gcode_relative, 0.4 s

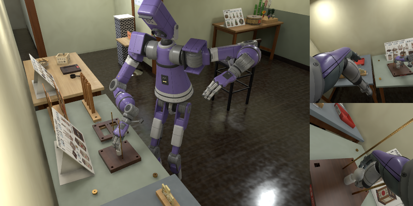R 479 -76 102, 24 -20 -95, 96 17 21, 42, tips 14 18 125, 24 75 125, 7 75 125, -10 40 63. L 288 400 490, 17 -38 -91, -95 20 -26, 96, tips 15 12 123, 21 -106 124, 4 -106 125, -13 -107 122. Base. Camera 1375 747 1095, -73 -45 -51, -52 85 -2

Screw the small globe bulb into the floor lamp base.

T1 G91 G1 X-0.7 Y-0.7 Z0.2 A0.2 B-0.1 C12.0 S21.0
T1 M100 (thumb) 0.1 1.1 0.1
T1 M100 (index) 0.1 -0.8 0.2
T1 M100 (middle) 0.0 -1.3 0.0
